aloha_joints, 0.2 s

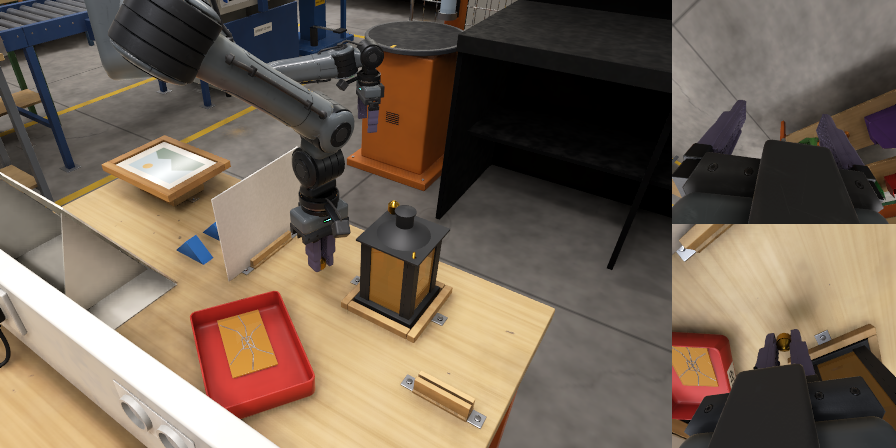R joints -2 103 -35 126 -52 -10 7, 256 -464 61, 0 0 -100, 93 37 0, 19. L joints 22 -1 -4 80 3 -102 2, 556 213 2, 0 0 -100, 0 -100 0, 94. Torso joints 464. Base. Camera 106 -1183 684, 20 78 -59, 97 -25 -1
[0.390, -0.020, -0.075, 1.395, 0.048, -1.785, 0.030, 1.00, -0.036, 1.802, -0.618, 2.203, -0.902, -0.166, 0.121, 0.20, 0.464, 0.000, 0.000, 0.000]

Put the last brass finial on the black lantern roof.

[0.390, -0.020, -0.075, 1.395, 0.048, -1.785, 0.030, 1.00, 0.020, 1.961, -0.604, 2.272, -0.884, -0.038, -0.214, 0.13, 0.464, 0.000, 0.000, 0.000]
